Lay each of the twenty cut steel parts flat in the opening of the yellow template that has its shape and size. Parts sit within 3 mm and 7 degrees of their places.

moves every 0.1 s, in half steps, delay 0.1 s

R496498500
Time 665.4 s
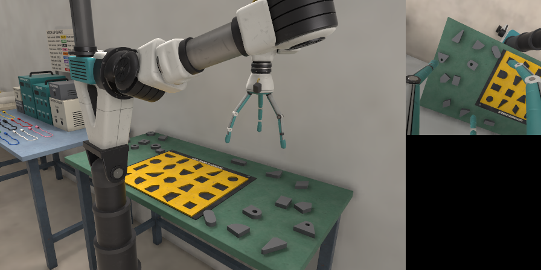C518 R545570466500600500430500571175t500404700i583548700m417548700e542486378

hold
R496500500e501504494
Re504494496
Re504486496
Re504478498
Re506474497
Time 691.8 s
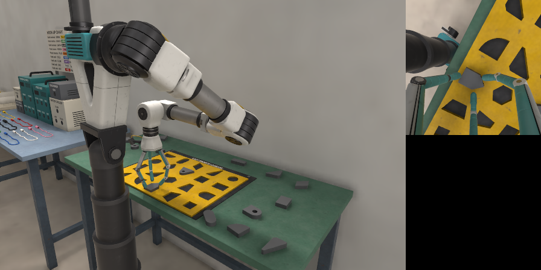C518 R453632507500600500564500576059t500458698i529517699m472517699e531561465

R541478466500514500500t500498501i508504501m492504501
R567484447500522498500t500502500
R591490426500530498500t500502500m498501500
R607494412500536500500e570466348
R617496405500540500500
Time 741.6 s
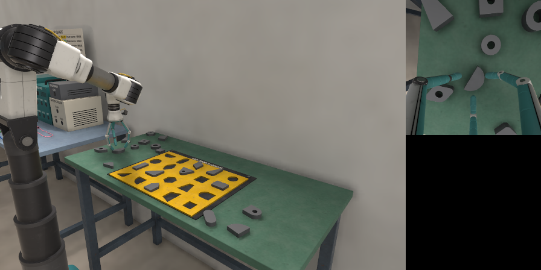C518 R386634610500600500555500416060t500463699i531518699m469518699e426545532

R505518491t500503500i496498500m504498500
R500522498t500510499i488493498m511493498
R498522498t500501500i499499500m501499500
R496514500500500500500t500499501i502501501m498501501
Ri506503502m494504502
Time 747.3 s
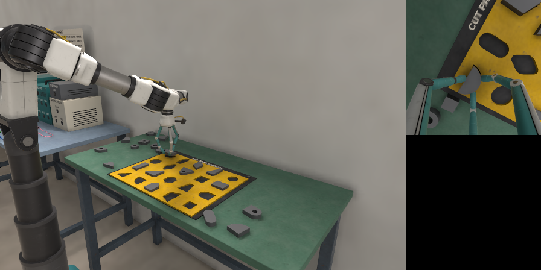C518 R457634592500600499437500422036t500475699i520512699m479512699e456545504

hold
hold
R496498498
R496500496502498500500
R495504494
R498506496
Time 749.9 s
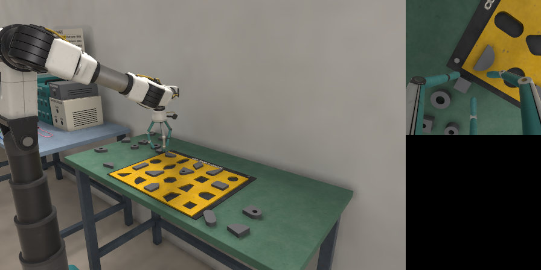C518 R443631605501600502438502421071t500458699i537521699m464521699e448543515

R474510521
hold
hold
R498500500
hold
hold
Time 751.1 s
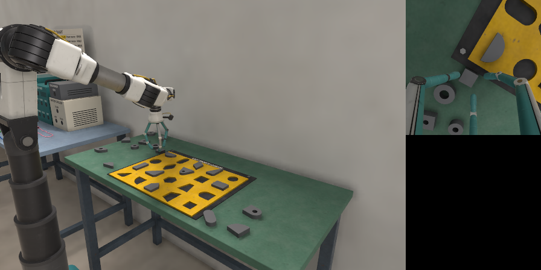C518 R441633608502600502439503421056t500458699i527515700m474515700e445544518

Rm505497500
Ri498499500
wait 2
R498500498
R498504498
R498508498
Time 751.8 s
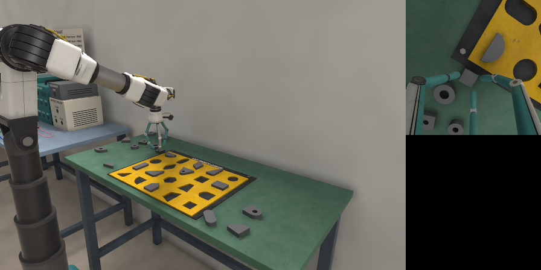C518 R441634607502600502438503421048t500458699i521512700m478513700e445544518

R498510500
R498512500
R498516500
R498516498
R496516498
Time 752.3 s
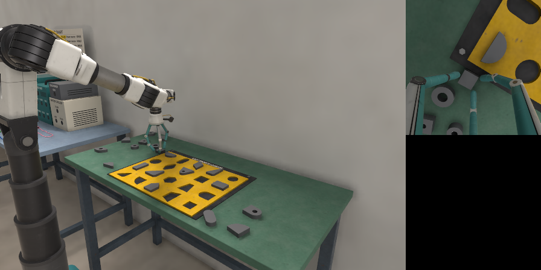C518 R441637607502600502439503421048t500458699i521512700m478513700e444545518

R496510500
hold
hold
hold
Rt500502500i497499500m503498500
Rt500508500i496497500m505497500
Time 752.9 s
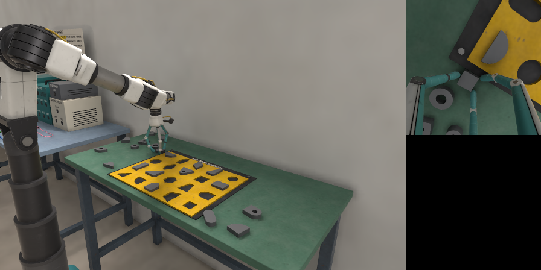C518 R441638608502600502439503421048t500458699i522513699m478513700e443545519

Rt500512500m505497500
Rt500501500i496497500
Rt500503499i494496498m507495497
Rt500512497i483490494m517488493
R498500498t500522495i476486490m524484489
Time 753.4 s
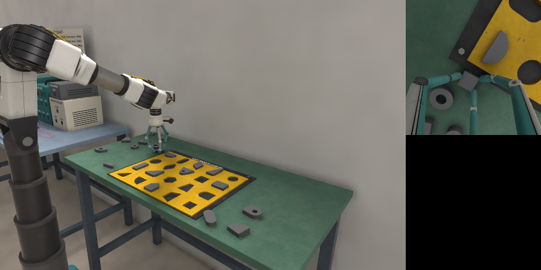C518 R441638608502600502439503421037t500462699i516510699m485510699e443545519

Rt500524494i480485491m520484490
Rt500527493i488485494m513483493
Rt500525494i492484495m509482494
R498494500i493483495m509481494
R498484500i493482495m508479494
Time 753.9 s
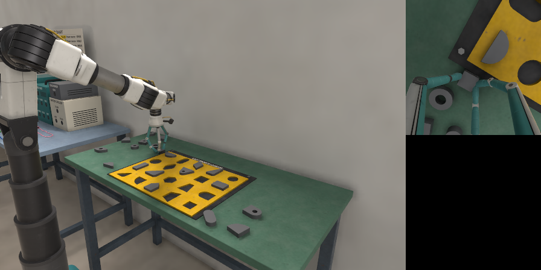C518 R441638607502600502439503421025t500464699i506509696m495509696e443545518

R498470498
R502456486500496500500i494481495m506479494
R507452469500490500500
R521456437500480500500i496482495m505479494
R534464406500470500500
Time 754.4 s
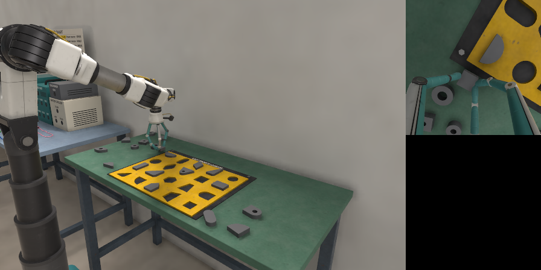C518 R442632605502600502441503419024t500462699i506507696m495507697e450543513

R547476374500460500500i498482496m503479495
R555486351498452500500e581502359
R557494341498448500500i499481496m502479495
R559496337498446500500
R557496337498446502500
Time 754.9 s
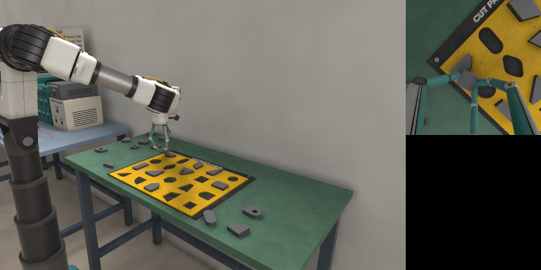C518 R454629574501600503472503404024t500461699i506506697m495506697e467543485

R557496337498446502500
R559496337498446500500
R559496337498446500500
R559496339500446500500
R559496337500448500500
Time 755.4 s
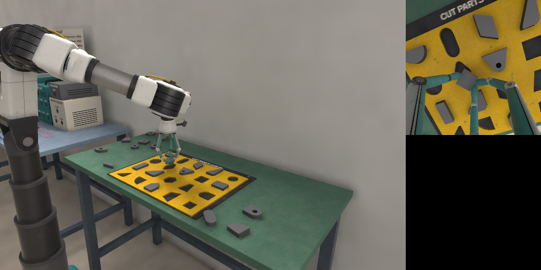C518 R466629544500600503507503400024t500461699i506506697m495506697e474536452

R559496339500448500500
R559496337498446500500
R559496339498446500500
R559496339498446500500
R559494339500446500500
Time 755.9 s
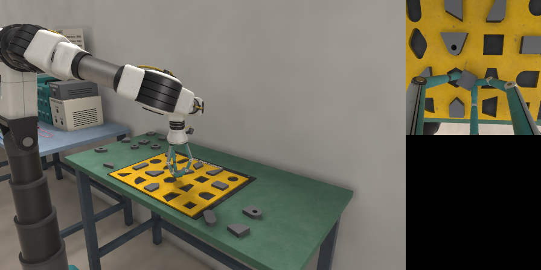C518 R480629507499600502547503412024t500461699i506506697m495506697e472524423

R559494339500448500500
R554498349500450500500
R548502368500456500500
R538510399500466500500t500529493i499482496m502481495
R525516431498476500500
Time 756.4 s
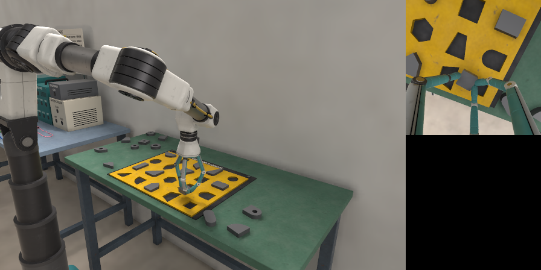C518 R491629480498600502572503431024t500461699i506506697m495506697e465512405

R512520463
R502522484
R499516494
hold
hold
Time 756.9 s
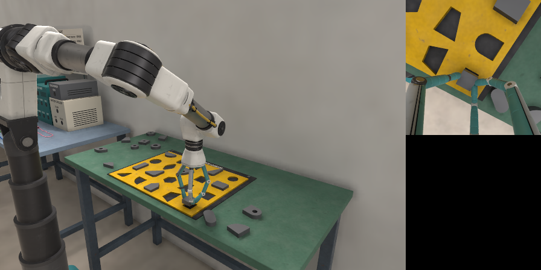C518 R494634473498600501577503436024t500461699i507506697m495506697e465512404

hold
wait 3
R496494502502500500500
hold
hold
hold
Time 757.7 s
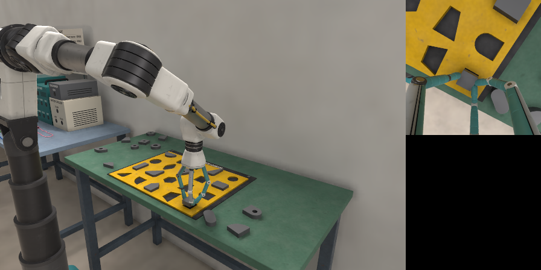C518 R494634473498600502577503436024t500461699i507506697m495506697e464512404

hold
R498498500
R500500500
R500506500
R498508500
R496510500
R496510500
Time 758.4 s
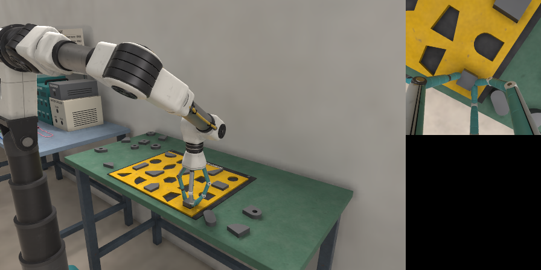C518 R494636473498600502577503436024t500461699i507506697m495506697e465513405

R496508500
hold
hold
Rt500520495i498489497m502488497
R498496500t500506499i500496499m500496499
R498490500t500499500i501500500m499500500
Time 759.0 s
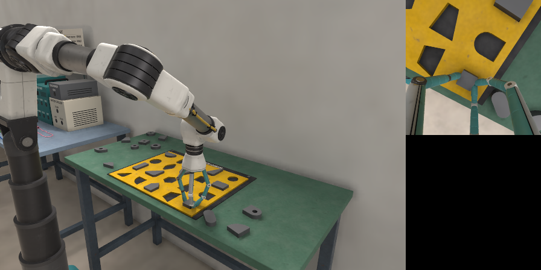C518 R494637473498600502577503436025t500460698i507506697m495506697e465513405

R498480500t500499500i502501500m498501500
R498468500t500499500i502501500m498501500
R498462500500498500500t500499500i502501500m498501500
R502462496500492500500t500494500i508504501m492504501
R507468489500480500500t500489501i520510502m480509502
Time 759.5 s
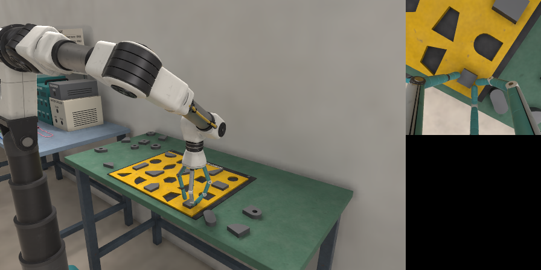C518 R495633473498600502578503437031t500458699i509508697m492508697e464511403

R521474474500460500500t500485501i528514502m471514502
R534482462500440500500t500484500i526514501m473514501
R547492451500420500500t500491500
R554500444500408500500t500498500i507504500m492504500
R556510442500408498500t500503500
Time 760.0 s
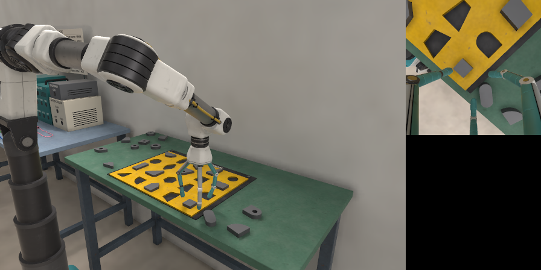C518 R502629466497600501597503476094t500438700i542525699m458525699e463508401

R551516446500416498500t500504500
R538518460500434498500t500504500i501500500
R525518471500454500500t500504500
R512512485500474500500t500504500
Rt500504500
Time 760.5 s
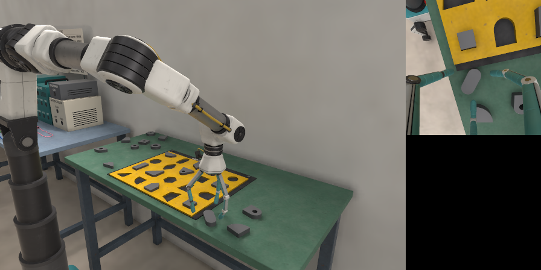C518 R510633458497600500598503518091t500444699i543525699m457525699e463509402

Rt500505500
hold
Rt500502500
hold
R496508500t500505500i495497500m505497500
R496526500t500511500i490494500m510494500
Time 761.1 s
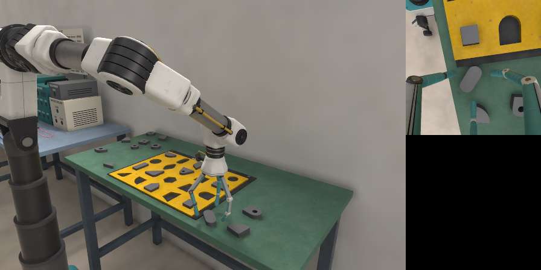C518 R511634457497600500598503522086t500451699i543525699m457525699e463510402

R496534500500502500500t500512500i490494500m510494500
Rt500512500i490494500m510494500
Rt500512500i490494500m510494500
Rt500512500i490494500m510494500
R496498500t500512500i490494500m510494500
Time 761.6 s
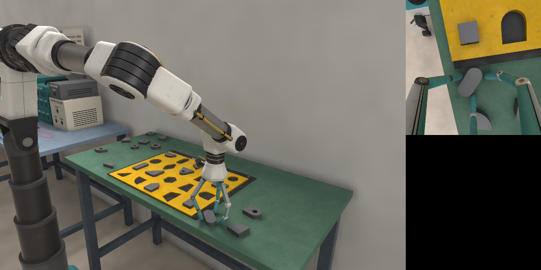C518 R511638457497600500598503521047t500470700i526515699m474515699e464512403

Rt500501500i500500501m501499500
Rt500508497i493494497m508494497
Rt500516495i484489494m516489494
Rt500522493i478485491m522485491
Ri482485493m518485493
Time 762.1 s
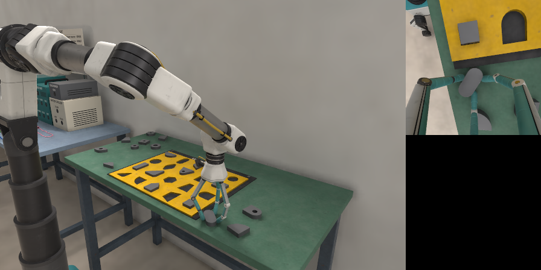C518 R511638457497600500598503521036t500471699i518515698m485514697e464512403

R496488500i487483494m508486496
R496474500i496483497m503484498
R495460507t500521494i497482497m502483497
R492450519500504498500
R485450544500510500500i498482497m502483497
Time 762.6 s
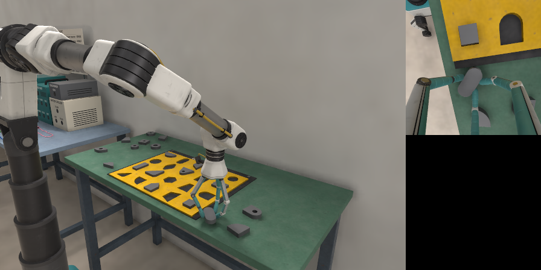C518 R511634458497600500598503520032t500469699i513513697m487512697e463510402

R478454577500516500500
R469466608500524500500i500482497m501484497
R462480633498528500500m499484497e530540557
R458488649498532500500
R456492656500534500500i501483497m498483498
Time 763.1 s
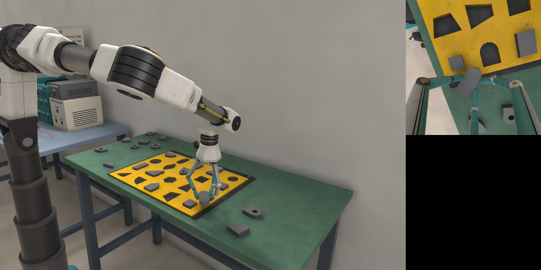C518 R505629480497600500600503504032t500468699i514511697m487511697e468515410

R454494658500534500500
R452494658500534500500
R452494658500534500500
R455494660500534500500
R454494658502536500500
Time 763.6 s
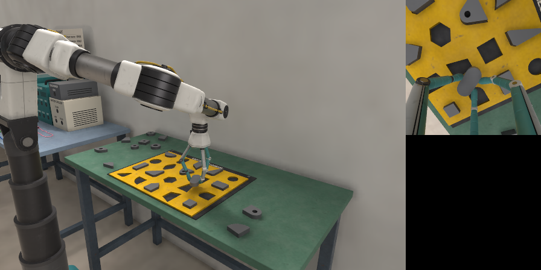C518 R496629512497600500598503479032t500468699i514511697m486510697e474527431

R454494658502534498500
R454494656500534498500
R452494658500534498500
R452494658500534500500
R452494658502534500500
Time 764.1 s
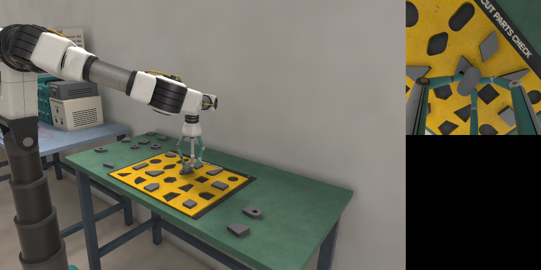C518 R487629545497600501590503456032t500468699i514511697m486510697e474535459

R456496652502534500500
R459498639502530498500
R466506612502526498500
R474514581502518498500
R483520548
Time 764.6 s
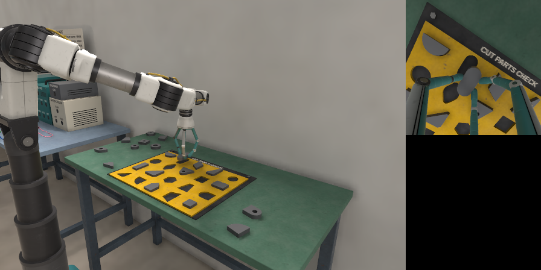C518 R479630572498600501579503439032t500468699i514511697m486510697e469539484

R490526523500506500500
R495522509
R496514502
hold
hold
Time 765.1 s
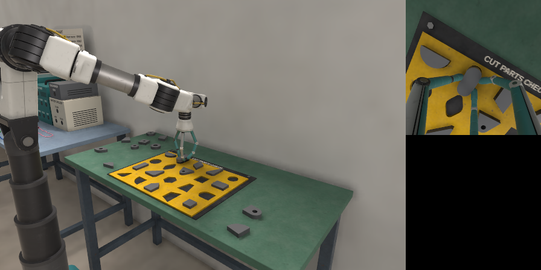C518 R479635575498600501577503436032t500468699i514511697m486510697e466541488

hold
R498494498
Rt500525493
hold
R498494498
R498494498
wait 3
R498496498500496500500
R500498498502494500500
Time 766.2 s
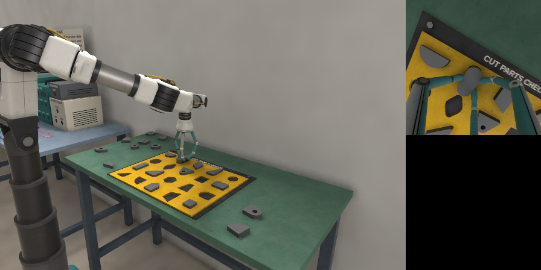C518 R479635575498600501577503437032t500468699i514511697m486510697e466541488

R500504498
R498508498
R496510498500498500500
R496510500
R496506500
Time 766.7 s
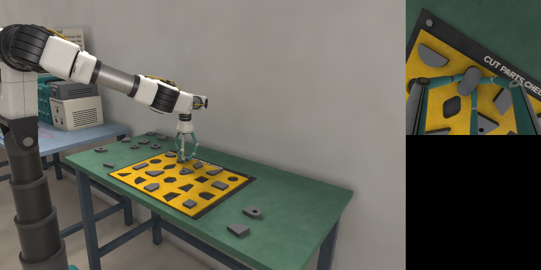C518 R479637575497600502579503439032t500468699i514511697m486510697e466542488

hold
hold
R498504498t500518496i499492499m500492499
R498502498t500505499i500497500m500497500
R498494498t500499500i501500500m499500500
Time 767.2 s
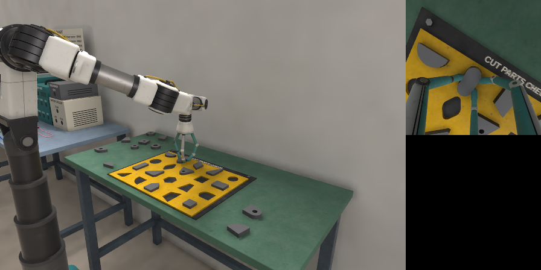C518 R479637575497600502579503439032t500468699i514512697m486511697e466542488

R498486498t500498500i502500500m498500500
R498472498t500499500i503500500m497501500
R498462496500500498500t500499500i503501500m497501500
R503460488t500494500i509504501m492504501
R513462472498502498500t500489500i517508501m483508501
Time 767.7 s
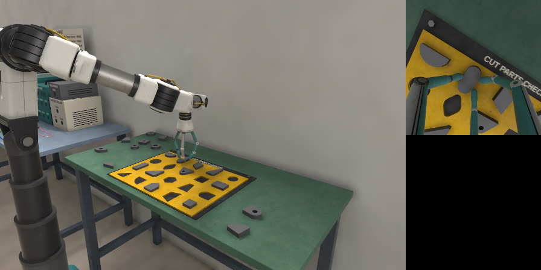C518 R479632574498600502579503439042t500463699i519514697m482513697e467540486

R532470444t500485500i520510502m479510502
R549478414498504500500t500484500i520510501m479510501
R564486387500506500500t500491500
R576492367500508500500t500497500i507503500
R583494358500508500500t500502500
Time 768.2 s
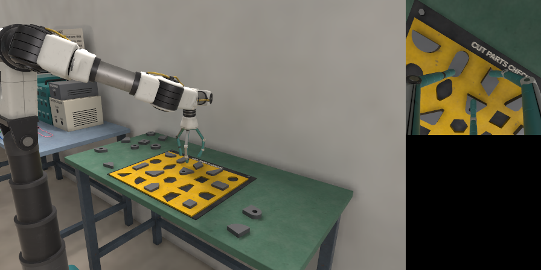C518 R490628557499600501577502436092t500445699i544526699m456525699e473536470

R585496354500506500500t500503500
R585498354498506500500
R585496354498506498500
R585496354498508498500
R587496354500508498500
